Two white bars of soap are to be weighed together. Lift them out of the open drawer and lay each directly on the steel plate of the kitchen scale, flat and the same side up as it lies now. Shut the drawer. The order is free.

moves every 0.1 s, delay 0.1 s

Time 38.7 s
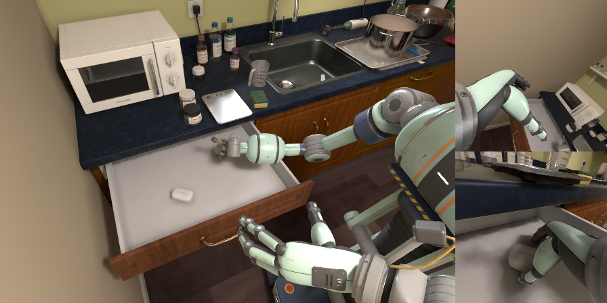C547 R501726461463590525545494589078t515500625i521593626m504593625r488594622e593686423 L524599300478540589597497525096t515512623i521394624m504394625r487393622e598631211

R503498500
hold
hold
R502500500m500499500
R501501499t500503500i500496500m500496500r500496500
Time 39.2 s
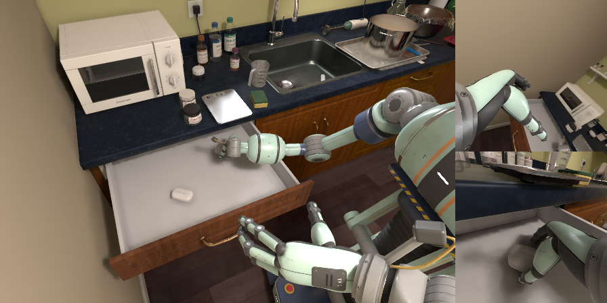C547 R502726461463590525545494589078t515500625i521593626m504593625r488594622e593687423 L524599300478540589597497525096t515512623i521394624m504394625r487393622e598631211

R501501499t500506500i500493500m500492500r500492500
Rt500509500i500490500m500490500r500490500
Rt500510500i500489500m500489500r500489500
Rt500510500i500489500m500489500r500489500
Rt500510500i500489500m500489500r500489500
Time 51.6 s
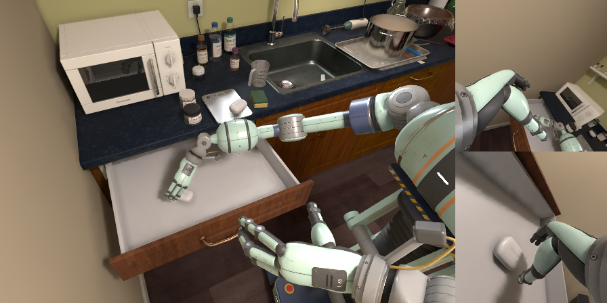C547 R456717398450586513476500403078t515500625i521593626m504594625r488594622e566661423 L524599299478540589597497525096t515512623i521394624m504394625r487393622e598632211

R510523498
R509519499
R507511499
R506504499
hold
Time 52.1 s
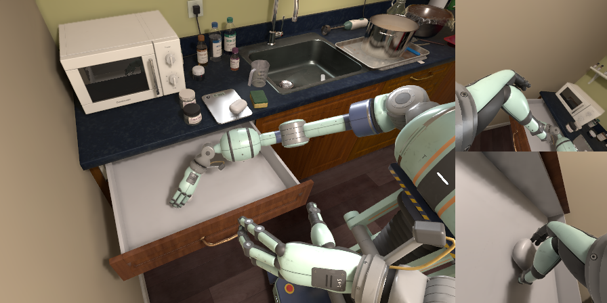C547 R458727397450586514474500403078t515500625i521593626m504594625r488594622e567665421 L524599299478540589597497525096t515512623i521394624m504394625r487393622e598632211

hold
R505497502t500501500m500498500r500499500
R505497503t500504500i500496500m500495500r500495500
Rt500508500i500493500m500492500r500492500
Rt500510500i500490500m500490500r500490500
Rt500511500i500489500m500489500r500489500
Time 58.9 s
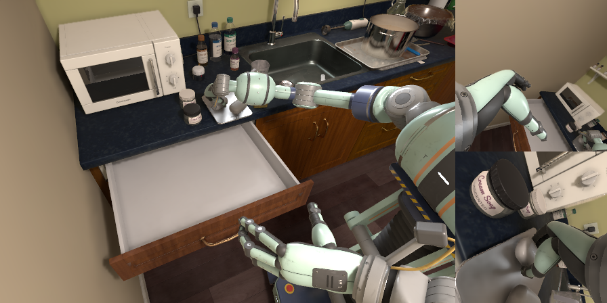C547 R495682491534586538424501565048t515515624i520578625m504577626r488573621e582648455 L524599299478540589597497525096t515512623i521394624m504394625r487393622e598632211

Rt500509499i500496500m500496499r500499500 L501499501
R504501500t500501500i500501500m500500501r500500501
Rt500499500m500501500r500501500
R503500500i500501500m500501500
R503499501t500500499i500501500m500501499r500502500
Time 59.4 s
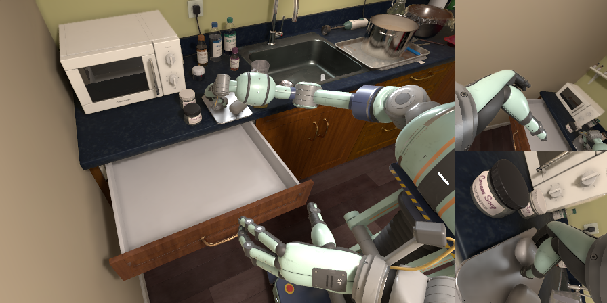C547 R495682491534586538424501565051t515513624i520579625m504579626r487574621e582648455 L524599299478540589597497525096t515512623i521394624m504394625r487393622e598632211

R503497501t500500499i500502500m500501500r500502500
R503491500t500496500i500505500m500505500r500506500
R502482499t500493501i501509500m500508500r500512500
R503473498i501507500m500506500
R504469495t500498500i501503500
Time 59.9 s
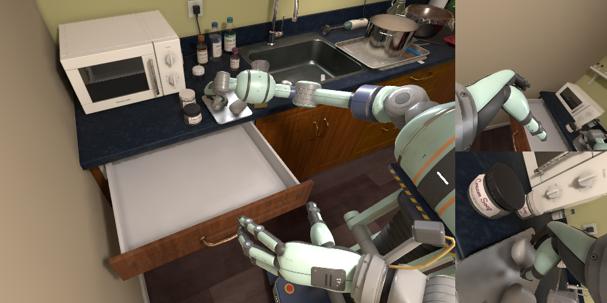C547 R495679491534586538424502565060t515509624i520584625m504583626r487580621e582647456 L524599300478540589597497525096t515512623i521394624m504394625r487393622e598632211

R505471488i500499500
R506478480
R509486469499499501500
R511494459499498501500
R513501452498498502500e494511490
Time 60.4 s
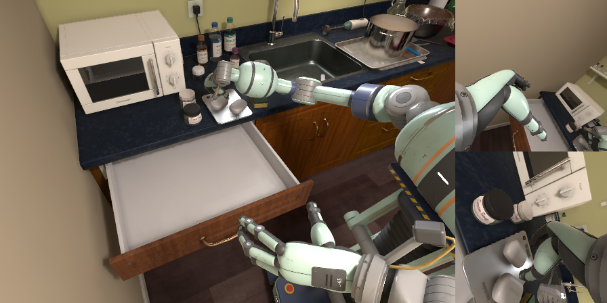C547 R496666482533586538424501565065t515507624i521587625m504586626r487587621e581644457 L524599300478540589597497525096t515512623i521394624m504394625r487393622e598632211

R513505448498498502500e493512488
R514507446497496503500
R514508446497495503500
R514509446496495503500
R514509446496496503500
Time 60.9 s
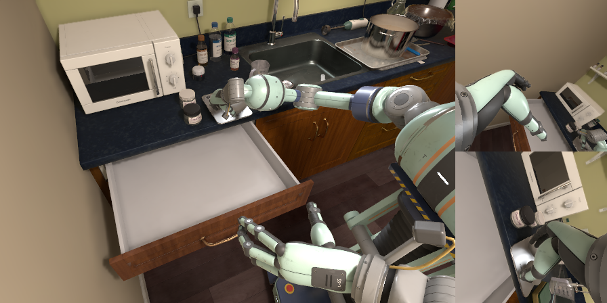C547 R502668455526589537419499559065t515507624i521587625m504586626r487587621e583651455 L524599300478540589597497525096t515512623i521394624m504394625r487393622e598632211

R514508447496496504500e489513481
R513508447497495504500e488498490
R514507448497493505500e487491494
R515508448497493506500e487495492
R515508448497493507500e485499487
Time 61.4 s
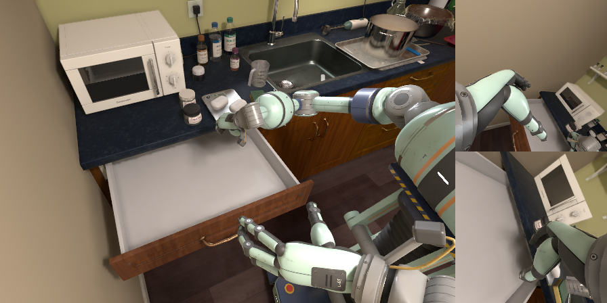C547 R508673425515593535414495551065t515507624i521587625m504586626r487587621e581653451 L524599300478540589597497525096t515512623i521394624m504394625r487393622e598631211

R514508447497492507500e483500484
R514507448497492507500e482499481
R514507447497492507500e480498479
R514507446497492507500e477496475
R514508447498492507500e477497475
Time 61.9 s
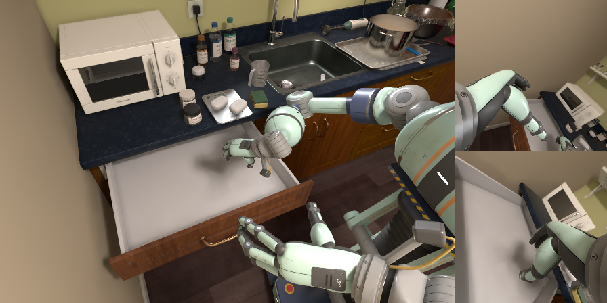C547 R514678396498595531409485538065t515507624i521587625m504586626r487587621e574652445 L524599300478540589597497525096t515512623i521394624m504394625r487393622e598631211

R514508447498492507500e476495472
R514509447498492507500e475492469
R514509447498493506500e471482463
R514510447499494505500e468474457
R513513449500494505500e473480452
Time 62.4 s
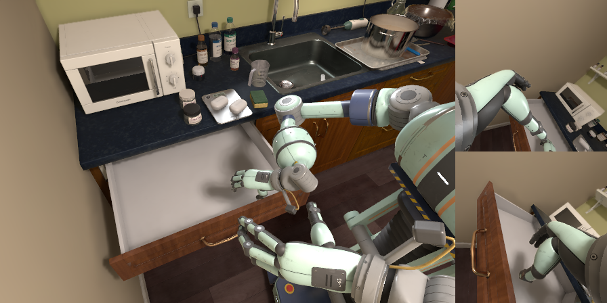C547 R520683367481594527407474525065t515507624i521587625m504586626r487587621e561647430 L524599300478540589597497525096t515512623i521394624m504394625r487393622e598632211

R513519450500494505500e481492450
R512526454500495506500e490507453
R511532458500495506500e498518458
R510540466500495504500e504524466
R507545475500495504500e508525475
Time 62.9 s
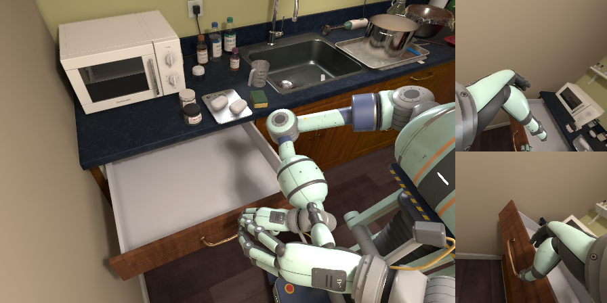C547 R525695341468592525408464516065t515507624i521587625m504586626r487587621e552646405 L524599299478540589597497525096t515512623i521394624m504394625r487393622e598632211

R504552486500496503500e510525484
R501553495499497502500e511524490
R499549503499498502500e511522496
R499541506e511519498
R500531505e508513498
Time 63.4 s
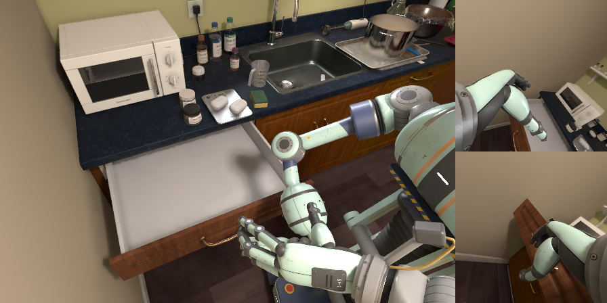C547 R525724334462590523409459510065t515507624i521587625m504586626r487587621e559661396 L524599300478540589597497525096t515512623i521394624m504394625r487393622e598632211

R500521504
R501510502
R501502501
hold
hold
R499499506
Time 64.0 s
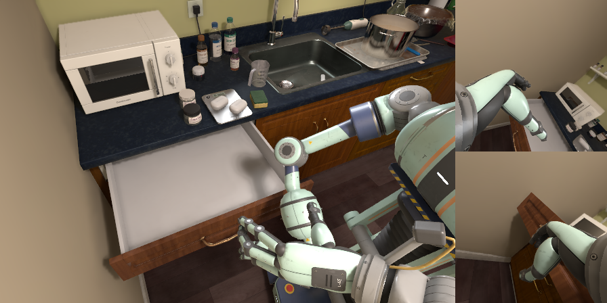C547 R525732335462590523409459510065t515507624i521587625m504586626r487587621e560663396 L524599300478540589597497525096t515512623i521394624m504394625r487393622e598632211

R496499512
R494499516
R493499518
R491499522
R490499526e497491518
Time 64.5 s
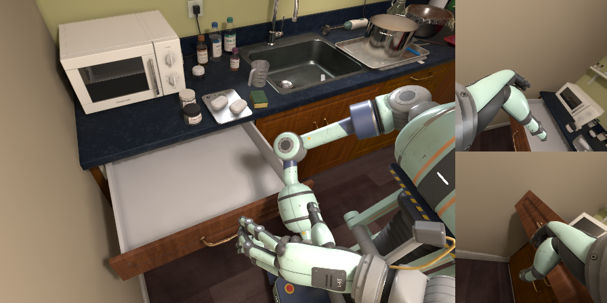C547 R522732341462590523409459510065t515507624i521587625m504586626r487587621e560662402 L524599300478540589597497525096t515512623i521394624m504394625r487393622e598632211

R486499535e497488524
R482499542r498503500e499487530
R481499547r498504500e502487533
R480499549r497504500e504486534
R479499549e505486532
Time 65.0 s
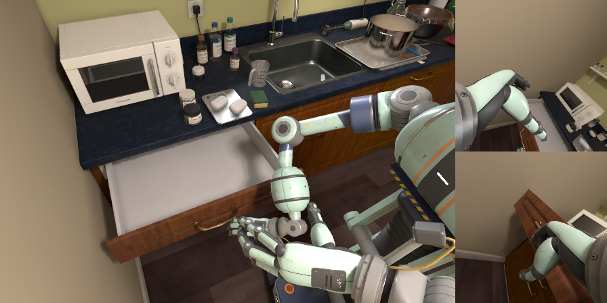C547 R514732359462590523409459509065t515507624i521587625m504586626r489586621e560656417 L524599300478540589597497525096t515512623i521394624m504394625r487393622e598632211

R479499549r498503500e505486529
R480499549e506486527
R480499549e508488525
R480499549e508489522
R480499549e508490519
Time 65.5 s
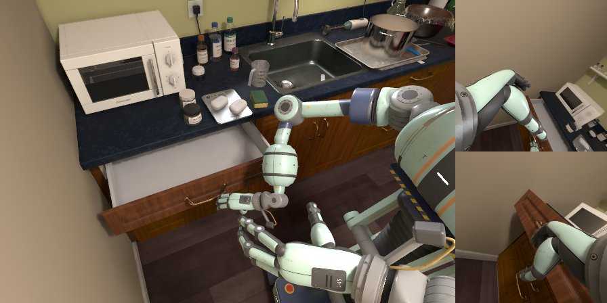C547 R502732387462590523409459509065t515507624i521587625m504586626r487588622e565646438 L524599299478540589597497525096t515512623i521394624m504394625r487393622e598632211

R480499549e507491516
R480499549e507492514
R480499549e506494511
R480499548e505496508
R480499548r499500500e503496505
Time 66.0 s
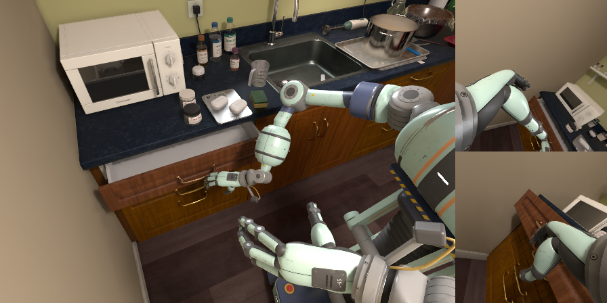C547 R492732410462590523409459509065t515507624i521587625m504586626r487588622e570641447 L524599299478540589597497525096t515512623i521394624m504394625r487393622e598632211

R481498547
R482498545
R483499541
R486499534
R489499528e494505491
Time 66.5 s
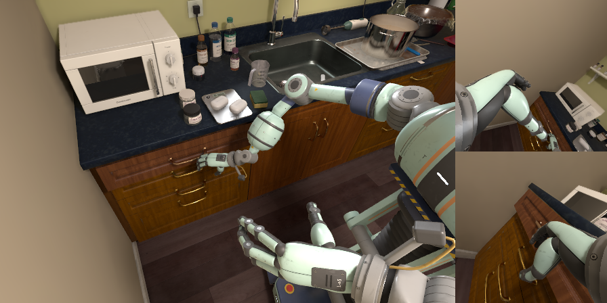C547 R480732437462590523409459510065t515507624i521587625m504586626r487588622e575640453 L524599300478540589597497525096t515512623i521394624m504394625r487393622e598632211

R493499521r501499500e491503489
R495498514e491505489
R496499510e494508490
R498499509
R500499506
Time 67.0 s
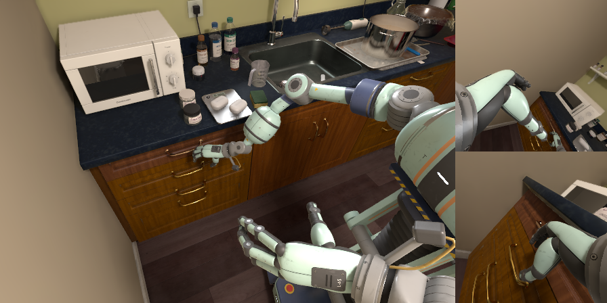C547 R476732446462590522409459510065t515507624i521587625m504586626r487587622e574639452 L524599299478540589597497525096t515512623i521394624m504394625r487393622e598632211

hold
Rr498503500
hold
R501498502t500499500i500501500m500502499r497505500
R504497496t500495500i500505500m500505499r497509500
R508495488t500492500i500508500m500508500r497514499
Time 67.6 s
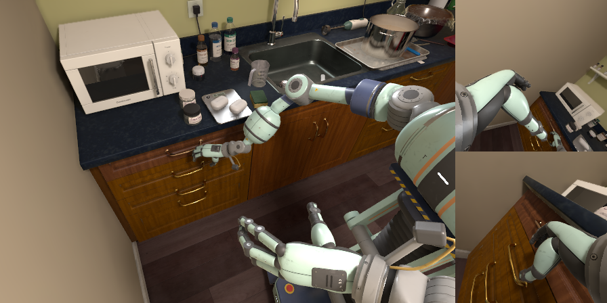C547 R476732446462590523409459509066t515506624i521587625m504587625r488586622e575640452 L524599299478540589597497525096t515512623i521394624m504394625r487393622e598632211

R513492475t500489500i500510500m500510500r498515498
R516492466i500508500m500508500r500509499e492498492
R518492464t500495500r501502501e489498490
R517492466
R513494473r501498501
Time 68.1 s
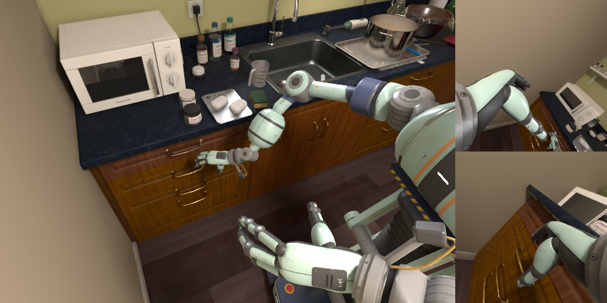C547 R483728431461589523410459510090t515494624i521599625m504599625r487602621e574637453 L524599299478540589597497525096t515512623i521394624m504394625r487393622e598632211

R509495481
R506497491
hold
R501499500
hold
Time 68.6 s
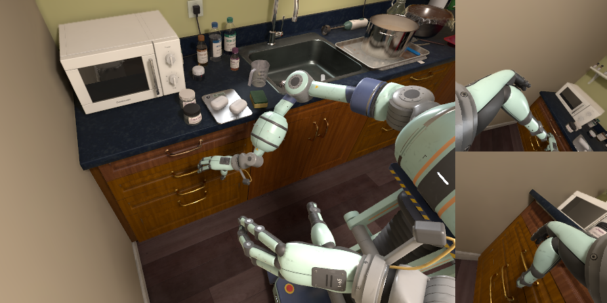C547 R486727424462590523409459510090t515494624i521599625m504599625r487600622e574637453 L524599300478540589597497525096t515512623i521394624m504394625r487393622e598632211

hold
hold
hold
hold
hold
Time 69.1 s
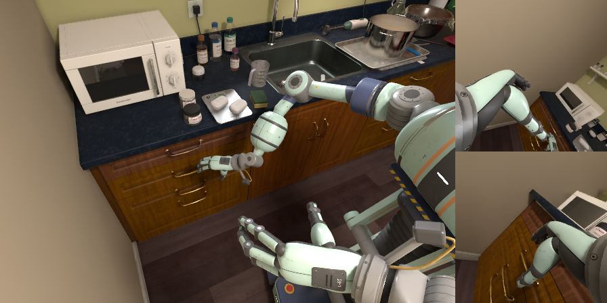C547 R486727424462590523409459510090t515494624i521599625m504599625r487600622e574637453 L524599300478540589597497525096t515512623i521394624m504394625r487393622e598632211

done
